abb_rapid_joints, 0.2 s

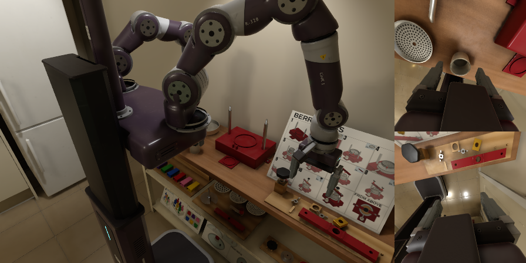R joints 60 31 25 104 0 20 -60, 239 -499 1037, 0 0 -100, 0 -100 0, 94. L joints -20 50 44 91 0 -6 30, 330 90 867, 1 0 -100, 17 -98 0, 80. Torso joints 884. Base. Camera -337 -653 1539, 58 62 -53, 71 -70 -4
T_ROB_R: MoveAbsJ [60.1,30.9,25.2,104.1,-0.1,19.9,-60.0], vmax, fine, tool0;
T_ROB_R: g_MoveTo 94.0;
T_ROB_L: MoveAbsJ [-19.9,49.9,44.5,91.4,-0.4,-6.3,30.4], vmax, fine, tool0;
T_ROB_L: g_MoveTo 80.5;
Set_torso [884.3];
Set_base [0.0,0.0,0.0];

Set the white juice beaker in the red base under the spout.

T_ROB_L: MoveAbsJ [-19.7,53.7,44.5,88.3,-0.4,-7.1,30.2], vmax, fine, tool0;
Set_base [0.2,0.1,0.0];
